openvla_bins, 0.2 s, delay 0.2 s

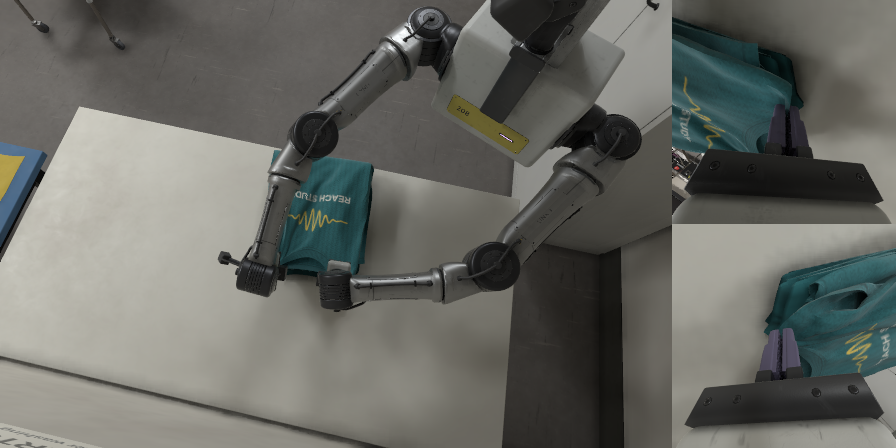R -164 108 1070, 2 -4 100, 14 -99 -4, 3. L 4 133 1068, 3 -4 100, -15 99 4, 3. Base. Camera 1138, 3 -34 -94

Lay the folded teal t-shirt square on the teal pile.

127 129 131 127 127 128 0 128 129 131 127 126 127 10 128 128 128
